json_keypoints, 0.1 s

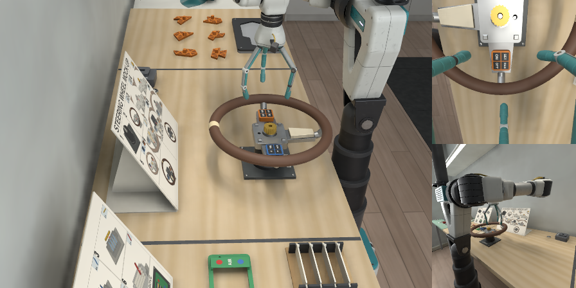R 295 -14 198, 0 1 -100, 85 -53 0, 119, tips 0 -66 200, 57 33 199, -57 33 200. Base. Camera 568 1324 957, -8 -81 -58, -100 8 2
{"arm": {"points": [295.1, -15.0, 318.4, 236.0, 22.5, 198.7, 353.9, -51.1, 198.1], "thumb": [0.0, -66.1, 199.6], "index": [57.2, 33.0, 199.4], "middle": [-56.8, 32.7, 199.8]}, "base": [0.0, 0.0, 0.000]}

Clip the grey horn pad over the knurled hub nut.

{"arm": {"points": [347.5, -73.6, 305.5, 292.6, -32.3, 185.3, 402.9, -115.2, 185.6], "thumb": [0.0, -65.3, 199.6], "index": [57.1, 33.3, 199.6], "middle": [-56.7, 32.5, 199.9]}, "base": [0.0, 0.1, 0.000]}
